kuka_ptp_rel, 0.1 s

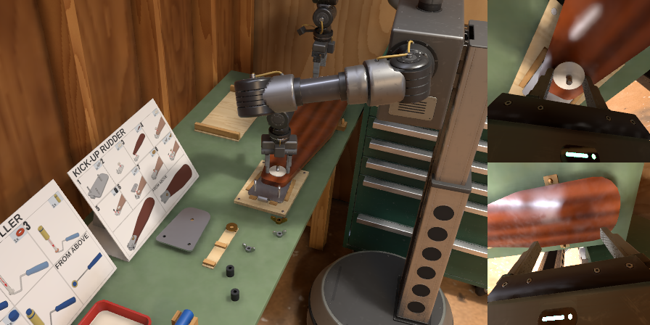R joints 102 48 -110 137 -77 -2 -1, 378 -297 203, 0 0 -100, -2 -100 0, 110. L joints 82 19 -114 110 -67 -17 -73, 413 140 51, 0 0 -100, -96 -29 0, 54. Torso joints 830. Base. Camera 90 1534 1124, 24 -77 -59, -95 -30 0

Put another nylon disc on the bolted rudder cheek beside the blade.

L: GRIP(68.4)
